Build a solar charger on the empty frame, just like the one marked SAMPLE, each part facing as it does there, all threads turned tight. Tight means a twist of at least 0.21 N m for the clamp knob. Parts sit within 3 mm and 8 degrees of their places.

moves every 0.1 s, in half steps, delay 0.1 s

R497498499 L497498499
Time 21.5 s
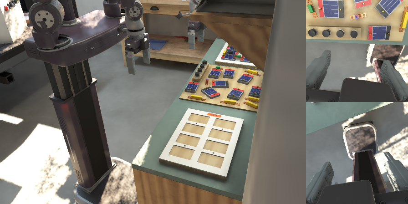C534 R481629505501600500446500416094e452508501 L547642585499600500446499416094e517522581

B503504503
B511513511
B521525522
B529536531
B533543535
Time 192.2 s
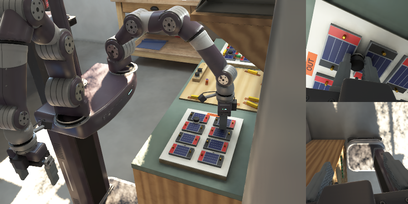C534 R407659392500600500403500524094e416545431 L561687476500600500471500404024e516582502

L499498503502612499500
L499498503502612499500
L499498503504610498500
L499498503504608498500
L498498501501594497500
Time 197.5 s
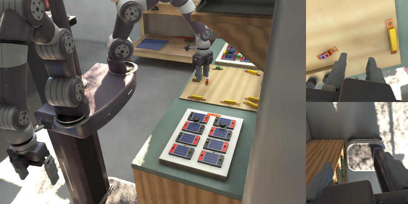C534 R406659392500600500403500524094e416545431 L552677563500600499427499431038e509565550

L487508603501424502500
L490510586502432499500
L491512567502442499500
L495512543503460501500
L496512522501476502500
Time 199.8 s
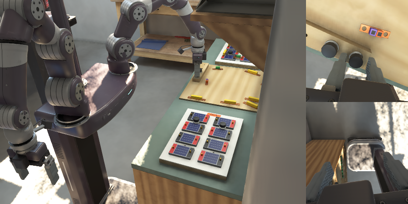C534 R407659393500600500403500524094e416545431 L549686587500600500486500401038e511574566

L498504501
hold
hold
L500502500
hold
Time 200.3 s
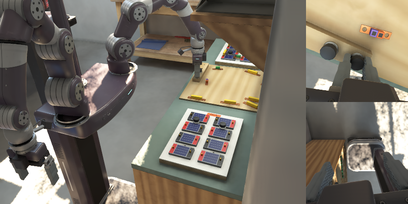C534 R406659392500600500403500524094e416545431 L549687587500600500486499401024e512574566

hold
L500488500
L497472499
L497452499
L499442498500498500500
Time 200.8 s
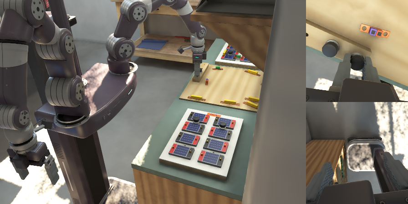C534 R407659393500600500403500524094e416545431 L549683587500600500486500401024e511573566

L498450492498490501500
L495466482498480501500
L490474458500470500500
L485474431500464500500
L479476401498460501500
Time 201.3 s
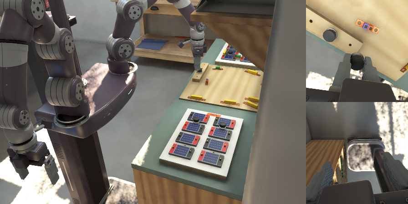C534 R407659393500600500403500524094e416545431 L548673581500600500502500400024e506565561

L474482383498456501500
L473486375498452501500
L472490373497450499500
L472494373496446500500
L474494372496444500500
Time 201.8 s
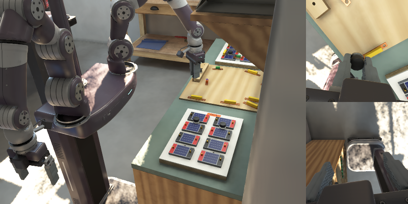C534 R406659392500600500403500524094e416545431 L541669551501600501543500410024e500557545

L473496370496442502500
L473498370496442502500
L472498373496440500500
L472500373496440500500
L474500372496442500500
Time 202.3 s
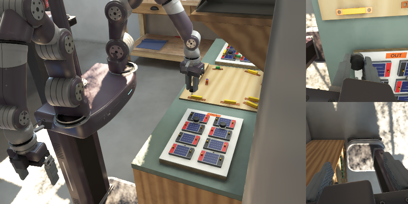C534 R406659392500600500403500524094e416545431 L534668518500600501583500444024e495554529

L474500372496442502500
L472500373496442502500
L473502370496444500500
L472504373496448500500
L473506375496452502500
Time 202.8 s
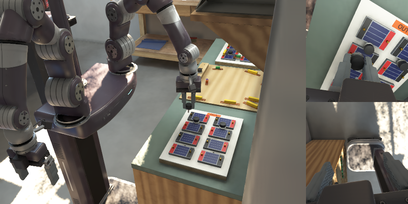C534 R406659392500600500403500524094e416545431 L527669485501600501600500492024e492556513

L474508381496454502500
L476508391498458501500
L482510411497462499500
L486512433497468499500
L490514458496476500500
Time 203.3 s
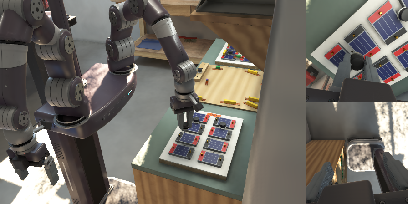C534 R406659392500600500403500524094e416545431 L521671458500600501596499529024e491563497

L495514478498486501500
L498508492498494501500
hold
hold
hold
hold
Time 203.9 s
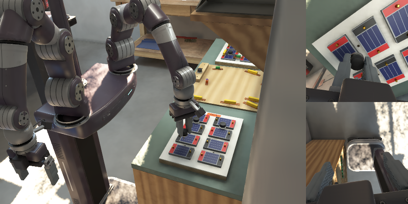C534 R406659392500600500403500524094e416545431 L520673453500600500593500538024e491566493

L500498504
hold
hold
hold
L502516504503500496500
L503532505503500492500
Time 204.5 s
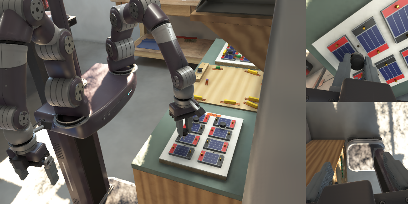C534 R406659392500600500403500524094e416545431 L520673454500600500593500538024e491566493

L503540505
L502538504500500496500
L501532502
L499526503
L499516503
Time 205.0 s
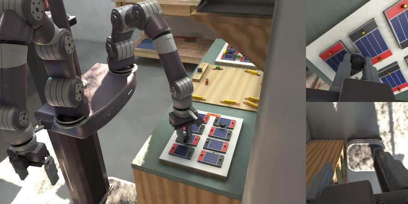C534 R406659392500600500403500524094e416545431 L520683454504600501593496538024e492571489

L501510502
hold
L499502503500500500500
hold
hold
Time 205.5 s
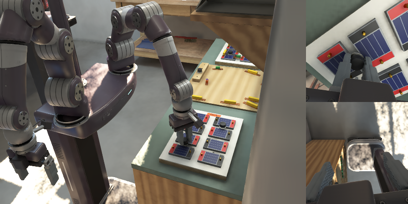C534 R406659392500600500403500524094e416545431 L520685454504600501593495538024e493573488

L500500504500500500516
hold
L502498504
L501494502499500503500
L499492503498500505500
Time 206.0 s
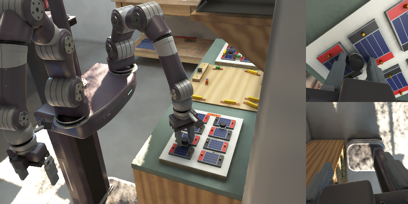C534 R406659392500600500403500524094e416545431 L520685454504600501593496538040e493573488

L500492504498500505500
L500492504497500504500
L499494503497500504500
hold
hold
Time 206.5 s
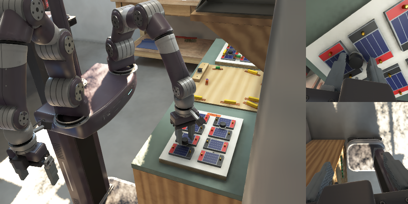C534 R406659392500600500403500524094e416545431 L520683454500600500593500538040e494572490

L497506504500496500494
L497512504500494500500
L496510502500494500500
L498502501500498500478
L501498502500520500500
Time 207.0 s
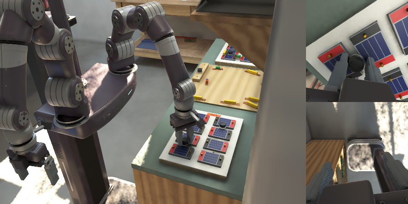C534 R406659392500600500403500524094e416545431 L520685454500600500591500541025e494573489

L501498502500550500500
L499498503500582500500
L499498503500604500500
L499498503500614500500
L499498503499614498500
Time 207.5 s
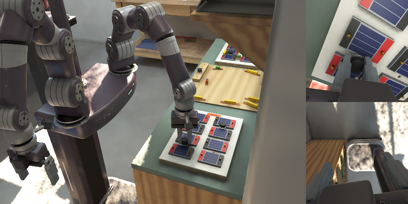C534 R407659392500600500403500524094e416545431 L520685454500600500598500479024e494573489

L499498503501614497500
L498498501501616497500
L497498504499616498500
L497498504500616500500
L497498504500614500500
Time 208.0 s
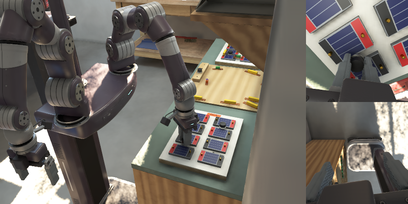C534 R407659392500600500403500524094e416545431 L520686454500600500531500405024e494573489

L497498504500614500500
L497498504499616498500
L496498504499616498500
L496498504500616500500
L496500506502616499500
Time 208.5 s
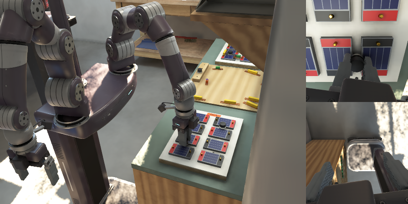C534 R407659392500600500403500524094e416545431 L520686454500600500434500425024e494573489

L496500506502614499500
L498500505502614499500
L498500505502616499500
L499500507502616499500
L499500507501616497500
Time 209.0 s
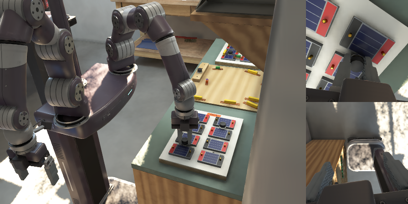C534 R406659392500600500403500524094e416545431 L520686454499600499402499519024e495573489

L499500507501616497500
L501500506501614497500
L501500506501614497500
L501500506500616496500
L501500506500616496500
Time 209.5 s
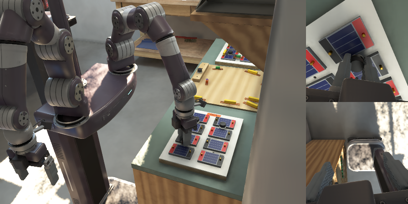C534 R406659392500600500403500524094e416545431 L520686454499600500466499594024e495573489

L502500504499616498500
L502500504499612498500
L502500504499594498500
L502500504499570498500
L502500504499540498500
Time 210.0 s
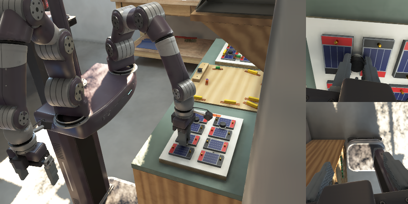C534 R406659392500600500403500524094e416545431 L520686454500600500556500583024e494573489

hold
hold
hold
L501500502500474500510
L501500502500446500500
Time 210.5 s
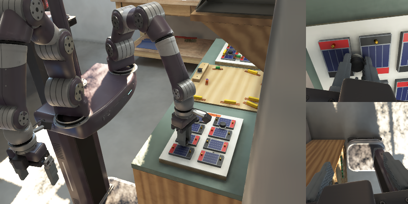C534 R406659392500600500403500524094e416545431 L520686454500600500565500576024e494573489

L501498502500416500500
L499498503500396500500
L499498503499386498500
L499498503499384498500
L499498503498384501500
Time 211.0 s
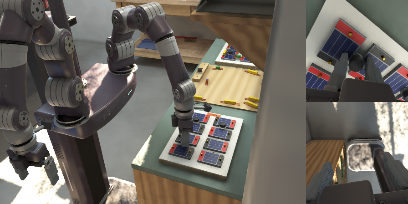C534 R406659392500600500403500524094e416545431 L520686454500600500486500599034e494573489

L499498503498386501500
L501498502500386500500
L501498502500386500500
L499498503498384501500
L499498503498384501500
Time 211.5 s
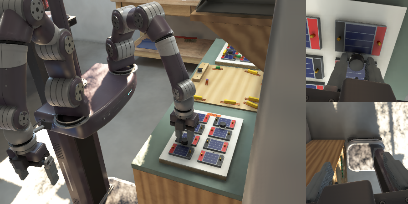C534 R406659392500600500403500524094e416545431 L520686454500600500408500538034e494573489

L499498503498386501500
L501500502498386501500
L499500503499384503500
L499498503501384502500
L501498502500384500500
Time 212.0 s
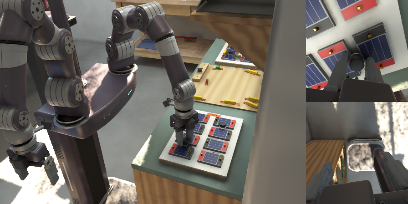C534 R406659392500600500403500524094e416545431 L520686454500600500421500439034e494573489

L501498502498386501500
L499498503498386501500
L499498503498386501500
L499500503500384500500
L499500503500384500500
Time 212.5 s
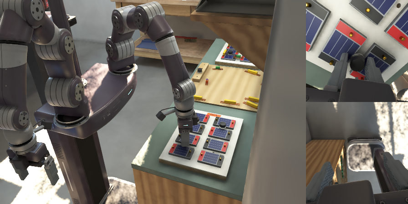C534 R406659392500600500403500524094e416545431 L520686454500600500512500401034e494573489

L498498501498384501500
L499498503498386501500
L501498502500386500500
L501498502500386500500
L499498503498384501500
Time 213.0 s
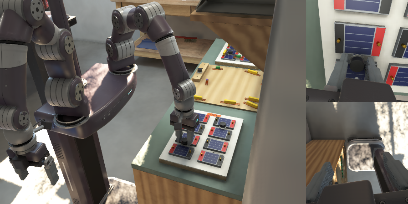C534 R406659392500600500403500524094e416545431 L520686454500600500592500460034e494573489

L499500503498388501500
L499500503500406500500
L501498502500434500478
L499498503500486500500
L501498502499538498500
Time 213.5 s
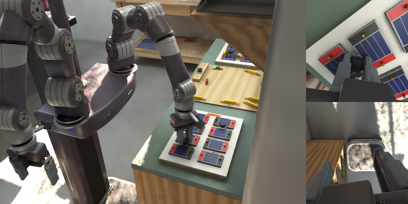C534 R406659392500600500403500524094e416545431 L520686454500600500593500537024e494573489

L501498502499580498500
L499498503500604500500
L499498503500614500500
L499498503499614498500
L498498501499614498500
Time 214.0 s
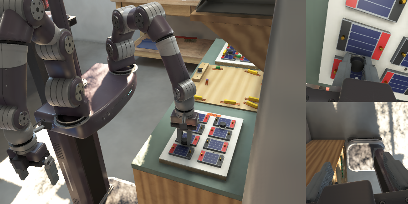C534 R407659392500600500403500524094e416545431 L520686454500600500591500459024e495573489

L498498501499614498500
L496498502499616498500
L497498504499616498500
L497498504499616498500
L497498504499616498500
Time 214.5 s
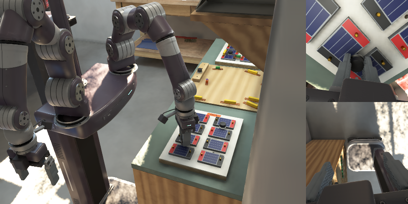C534 R407659392500600500403500524094e416545431 L520686454500600500511500401024e495573489

L497498504499614498500
L496498504500614500500
L496498504502616499500
L496498506502616499500
L496498506502614499500
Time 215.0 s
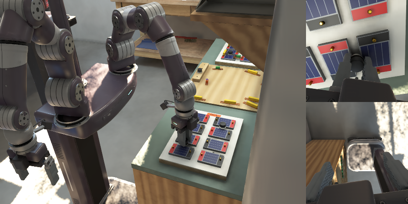C534 R407659392500600500403500524094e416545431 L520686454500600500420500440024e494573489

L498498505502614499500
L498498505502616499500
L499498507501616497500
L499498507501616497500
L499498507501616497500
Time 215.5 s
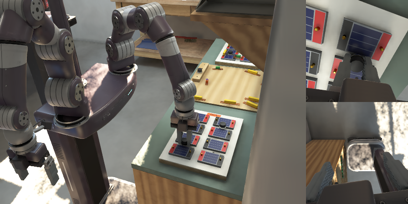C534 R406659392500600500403500524094e416545431 L520686454499600500408499539024e495573489

L501498506501616497500
L501498506501614497500
L501498506501614497500
L501498506499616498500
L502498504499616498500
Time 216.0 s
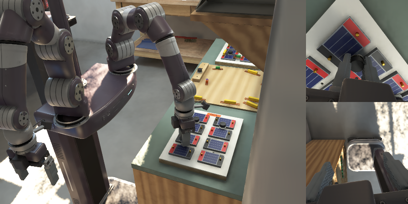C534 R406659392500600500403500524094e416545431 L520686454499600501487499599024e495574489

L502498504499612498500
L502498504499594498500
L502498504499572498500
L502498504499540498500
hold
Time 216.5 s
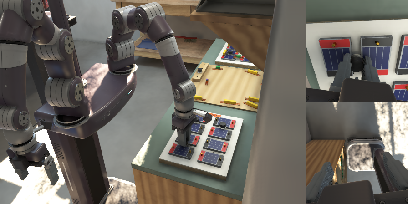C534 R406659392500600500403500524094e416545431 L520686454499600501564500577024e495574489

hold
L501498502497474499510
L501498502497446499500
L499498503500416500500
L499500503500396500500
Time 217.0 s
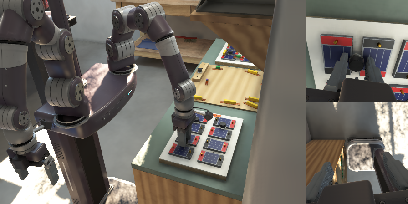C534 R407659392500600500403500524094e416545431 L520686454500600500545500589034e494573489

L501500502500386500500
L501498502500386500500
L499498503500386500500
L499498503500384500500
L499498503498384501500
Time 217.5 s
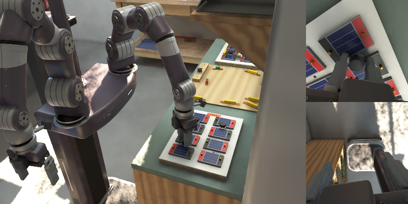C534 R406659392500600500403500524094e416545431 L520686454500600500457500590034e494573489

L499498503498386501500
L499500503500386500500
L501500502500384500500
L501498502498384501500
L499498503498386501500
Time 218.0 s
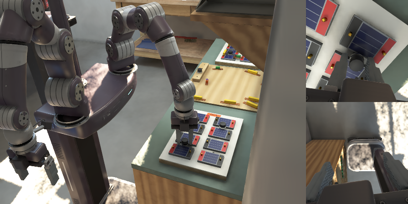C534 R406659392500600500403500524094e416545431 L520686454500600500400500497034e494573489

L499498503500386500500
L499498503500384500500
L499498503498384501500
L499500503498386501500
L501500502498386501500
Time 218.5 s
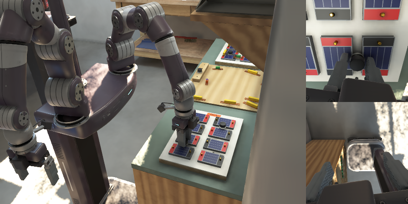C534 R406659392500600500403500524094e416545431 L520686454500600500451500413034e494573489

L501498502498386501500
L499498503498384501500
L499498503498384501500
L499498503500386500500
L499498503500386500500
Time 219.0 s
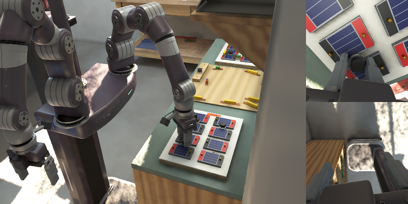C534 R406659392500600500403500524094e416545431 L520686454500600500551500414034e494573489

L498498501498384501500
L501498502498384501500
L501498502498386501500
L499500503500388500500
L499500503500406500500
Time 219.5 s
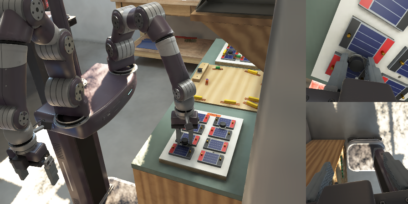C534 R406659392500600500403500524094e416545431 L520686454500600500600500499034e494573489

L499498503500434500478
L501498502500486500500
L499498503500538500500
L499500503499580498500
L499500503499602498500
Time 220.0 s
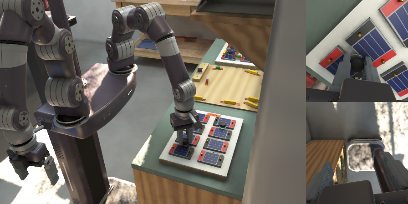C534 R406659392500600500403500524094e416545431 L520686454500600500598500517024e494574489

L499500503500612500500
L499500503500616500500
L499500503500616500500
L499500503502616499500
L497500504501614497500
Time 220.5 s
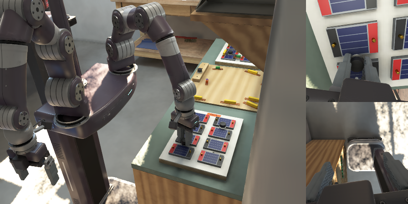C534 R407659392500600500403500524094e416545431 L520686454500600500574500433024e495573489

L497500504499614498500
L497500504500616500500
L497500504500616500500
L497500504500616500500
L497500504502616499500
